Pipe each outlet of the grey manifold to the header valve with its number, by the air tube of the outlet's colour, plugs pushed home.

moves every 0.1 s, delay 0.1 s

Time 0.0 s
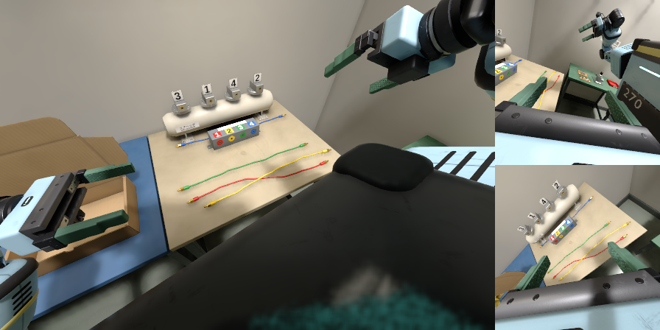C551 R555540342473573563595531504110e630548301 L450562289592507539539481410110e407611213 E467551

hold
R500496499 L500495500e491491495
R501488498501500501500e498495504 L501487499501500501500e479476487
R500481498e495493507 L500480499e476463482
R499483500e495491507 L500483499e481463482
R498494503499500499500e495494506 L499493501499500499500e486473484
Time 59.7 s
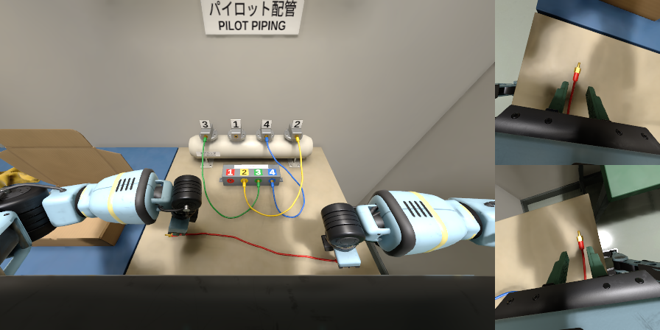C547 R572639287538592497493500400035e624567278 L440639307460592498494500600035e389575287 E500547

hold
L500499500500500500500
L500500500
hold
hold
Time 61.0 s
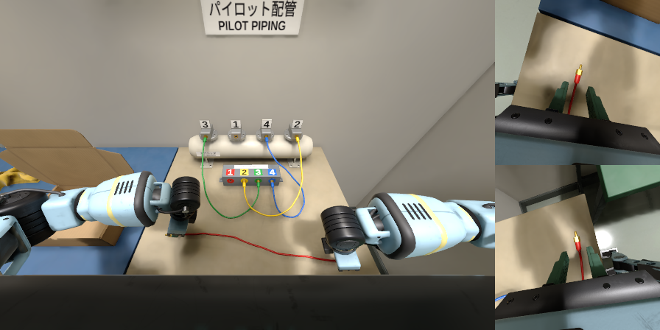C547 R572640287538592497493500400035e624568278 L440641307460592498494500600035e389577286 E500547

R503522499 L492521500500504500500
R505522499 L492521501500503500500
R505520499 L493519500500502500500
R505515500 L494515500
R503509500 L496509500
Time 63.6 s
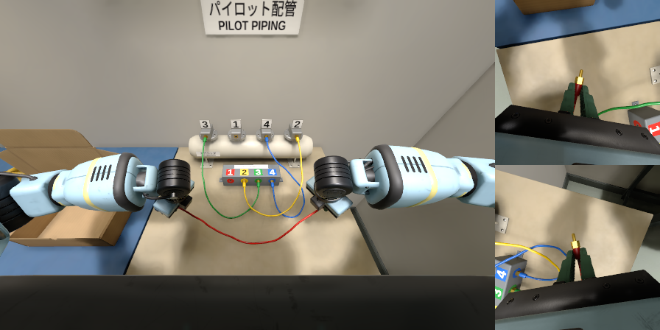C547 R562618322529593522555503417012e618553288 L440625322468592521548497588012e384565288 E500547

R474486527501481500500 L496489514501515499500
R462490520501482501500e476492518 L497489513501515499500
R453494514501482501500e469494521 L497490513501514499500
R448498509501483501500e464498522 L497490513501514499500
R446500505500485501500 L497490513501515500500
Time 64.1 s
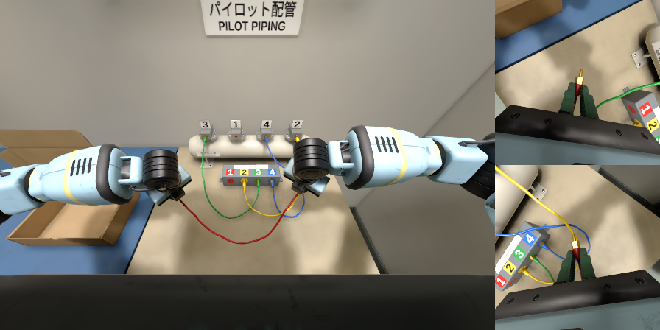C547 R541614332519593532580504440012e604550298 L439620329476593530570495572012e380560285 E500547

R445499504501485501500 L497489513501515500500
R445500503501485501500 L497489513501515499500
R445500503501485501500 L497489513501515499500
R444500504500485501500 L498489513501515499500e492489494
R444500504500485501500 L498489513501515499500
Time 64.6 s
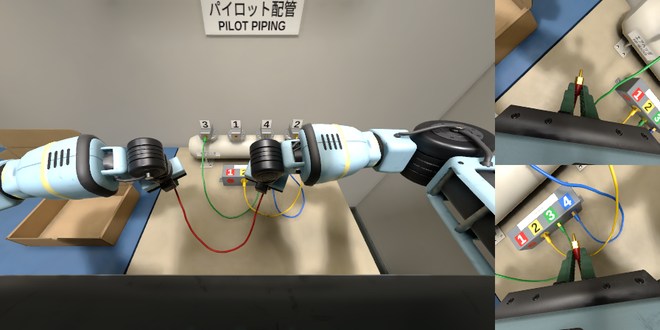C547 R511613335509593537593505464012e581552307 L437614336487592536587493549012e375555282 E500547

R445501503501485501500 L498489513501515499500
R448508504501485501500e459503503 L497489512501515499500
R453518505501485501500e463508501 L497489512501515499500
R467532506501487501500 L498489513501515499500
R483546506501490501500 L498490512501514499500
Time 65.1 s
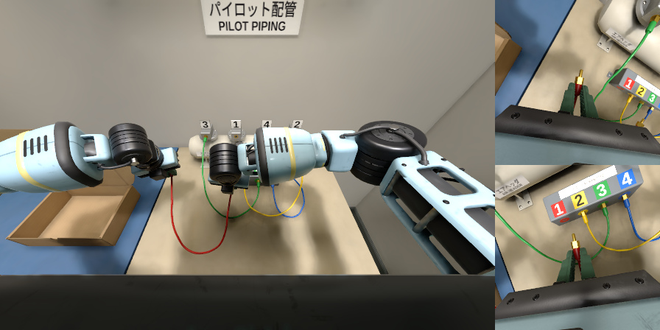C547 R485621337498592538599506491012e561556309 L436608343499592540597491523012e372552278 E500547

R494551507500493501500 L499489512501514499500
R498549508500494501500 L498491510501513499500
R500537513501496500500 L498493508501510500500
R500523517501498500500 L498494506501507500500
R501510513500499500500 L500496504500505500500
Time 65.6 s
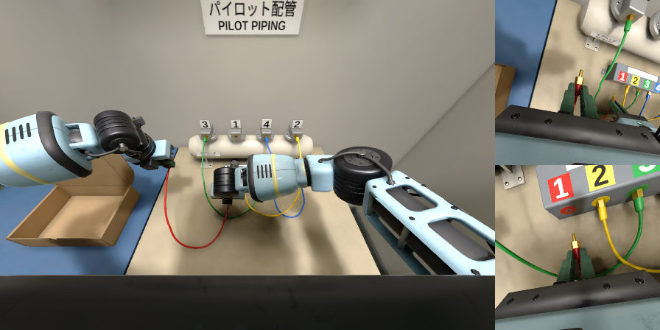C547 R483643343494592539600507500012e558568306 L435604348508591540599490502012e371550276 E500547

R501503507
hold
L500500500
hold
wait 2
R499500507
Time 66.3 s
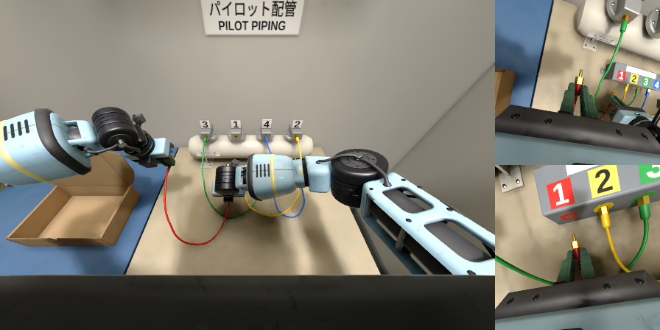C547 R484643345494592539600507500012e557568306 L435604348509591540599490500012e371550276 E500547

R498500514499501500500
R498500515
R499500512
R500500510
R500499510
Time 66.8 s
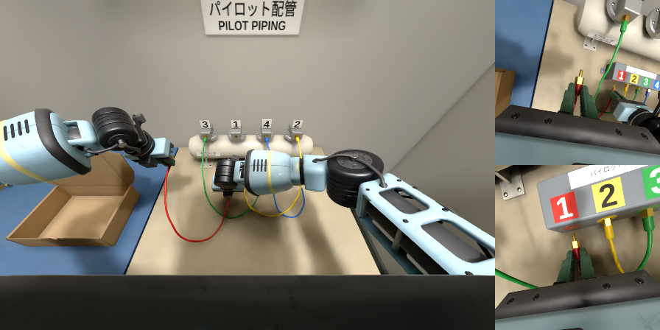C547 R483643351494592538600507500012e554569305 L435604348509591540599490500012e371550276 E500547

R499499510
R500500512
R499500514502500500500
R499500517
R500500521503500501500
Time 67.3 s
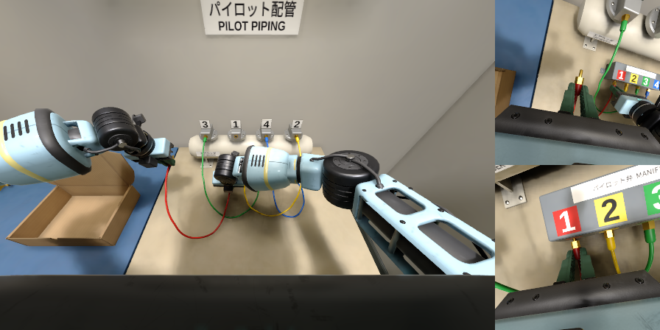C547 R483643356495593537600506499012e551569306 L435603348509591540599490500012e370550277 E500547

R500499524
R500499521
R500499520
R500499513e500496501
R500499506504499501500e503495502
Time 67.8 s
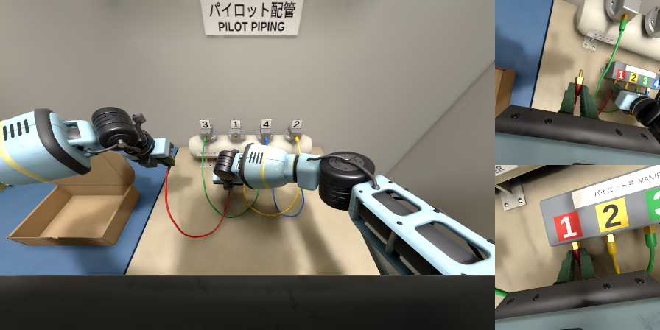C547 R483643358495593535600506499012e551569306 L435603349509591540599490500012e370550278 E500547

R500500501
R499499498502500500500
R499499497501500500500
hold
hold
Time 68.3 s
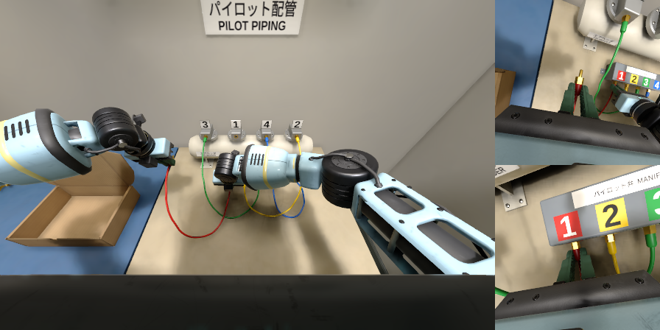C547 R483644357494593537600507499012e552568305 L435604348509591540599490500012e371550276 E500547

R499499497500500500517
hold
R500499498
hold
R501499500
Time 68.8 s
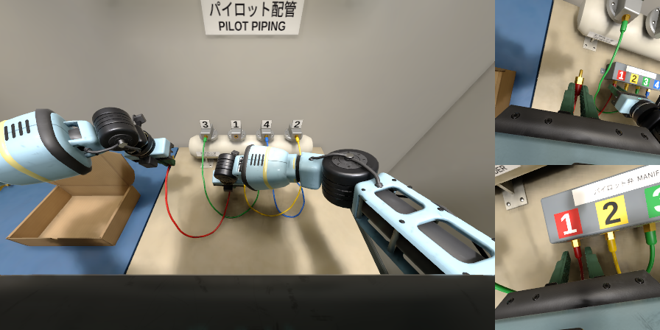C547 R483643356494593537600507499029e552568305 L435604348509591540599490500012e371550277 E500547

R501490496
R502479491 L501500501
R504469485 L510500504
R506462479 L521501509
R508459475 L532501515
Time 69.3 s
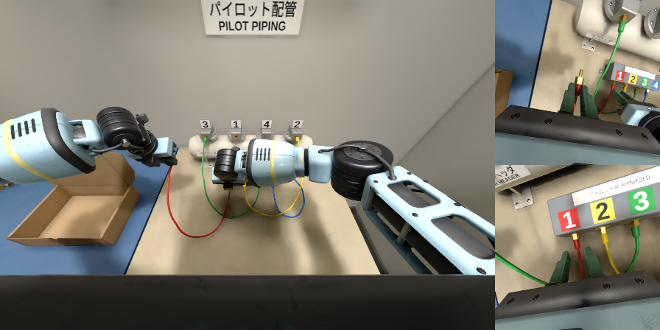C547 R484631350494592538600507499029e559561308 L439604350509591540599490500012e374551280 E500547

R512459473 L540501520e530500531
R521463475500502500500 L546501522e536499533
R531468478500505500500 L547501522e539501532
R541479485499507500500e537483498 L548502522e541502529
R549489492499509499500 L548503522
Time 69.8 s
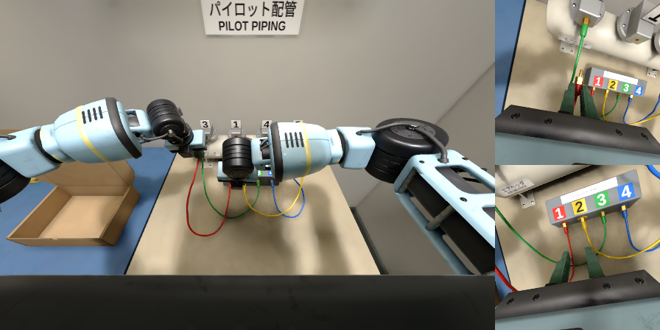C547 R497613337496592538599508493029e575550308 L463605361509592539600490500012e393551297 E500547

R553495497499510499500 L548504520
R554499497499510500500 L548510516
R554499498500511500500 L544512516
R553499498500511500500 L536511518
R553499499500510499500 L521507522
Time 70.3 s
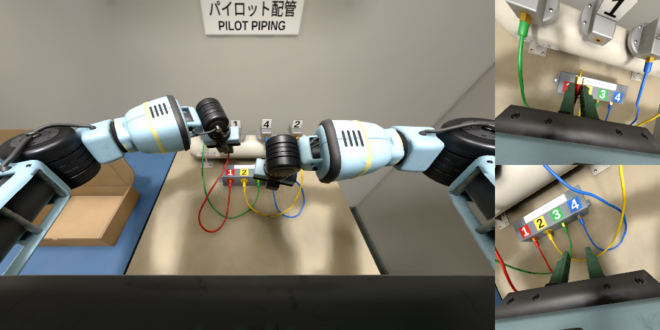C547 R526611336503592538596508474029e598549301 L486610371509591540600490500012e417554307 E500547

R552499499500510499500 L508503523
R549499499500510500500e536495477 L501500516
R545500498500509500500e532495478 L500500507
R535499499500506500500
R524500499499504499500 L500501500
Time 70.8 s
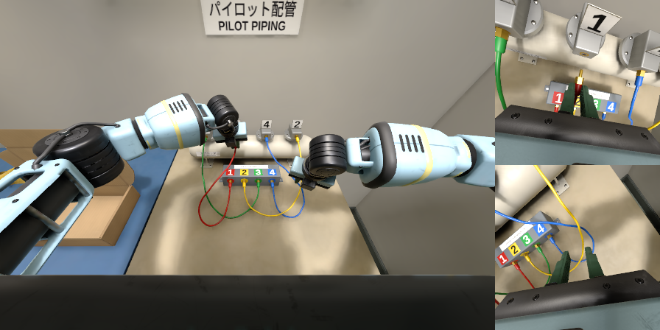C547 R550611335509592537591507459029e617547289 L489611378509591540600490500012e423555308 E500547

R512498500
R504500500500501500500
hold
L500500500
hold
hold
